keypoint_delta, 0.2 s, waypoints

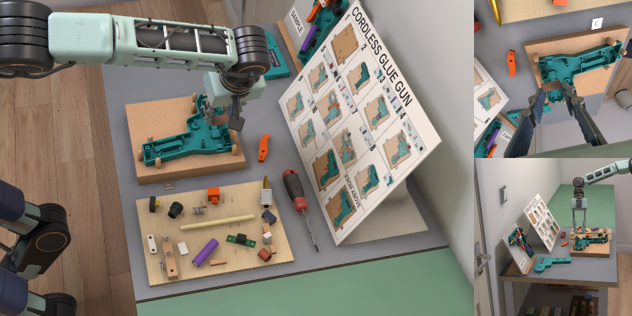R -7 950 1000, -16 89 43, -95 -1 -32, 36. Base. Camera 1880, 2 73 68, 100 -3 0

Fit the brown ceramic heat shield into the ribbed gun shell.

R514504540440499492473499458 B500500500
